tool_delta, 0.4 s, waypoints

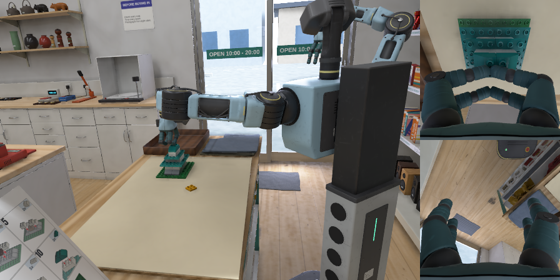R 513 92 1364, 0 100 0, -89 0 -46, 112, tips 19 -66 131, 19 66 131, -19 66 131, -19 -66 131. L -193 401 1155, 1 100 1, -19 1 -98, 0, tips 19 7 107, 19 -7 107, -19 -5 108, -19 6 107. Base. Camera 518, -2 31 95, 100 6 0

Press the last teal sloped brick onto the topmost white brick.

R499500500500500500500 L501500509500500500500t500495498i500507497m500505496r500495496 B500500500
